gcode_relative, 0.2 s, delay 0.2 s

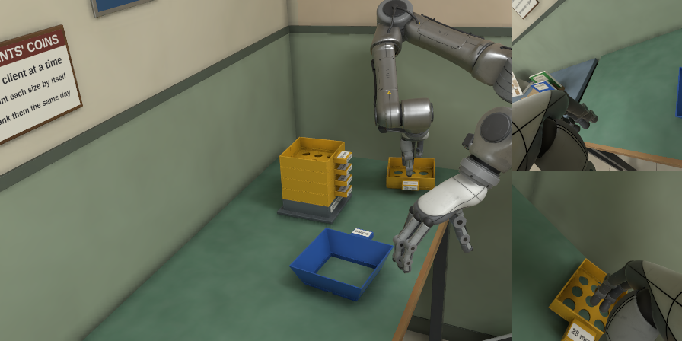R 324 -372 89, 0 0 -100, -46 -89 0, 53, tips 13 16 134, 26 85 136, 7 85 135, -11 43 71. L 580 215 240, 0 0 -100, -100 0 0, 104, tips 9 10 133, 25 -112 135, 6 -113 135, -11 -113 131. Base. Camera 1003 924 807, -16 -89 -44, -97 22 -10

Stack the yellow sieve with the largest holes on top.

T1 G91 G1 X-0.7 Y0.2 Z-0.2 A0.0 B0.0 C0.0 S52.7
